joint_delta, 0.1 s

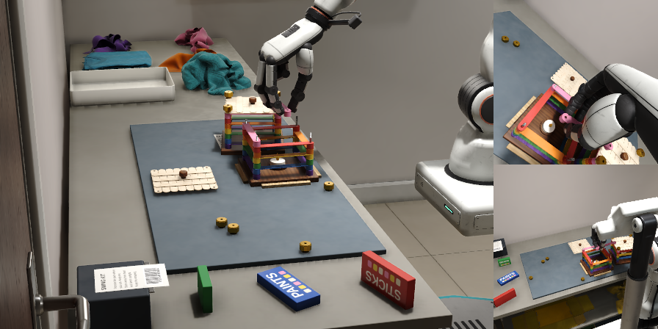R joints 10 -14 122 4 43 -37, 541 -34 172, 1 -2 -100, 99 11 1, 12, tips 21 50 177, 34 83 178, 9 83 178, -14 60 80, -31 59 72. Torso joints 374. Base. Camera 981 1706 711, -18 -92 -36, -98 20 0

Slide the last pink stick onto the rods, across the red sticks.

R433447546396495673488t501511497i499495499m499496498r500500500l501500500 B500500500
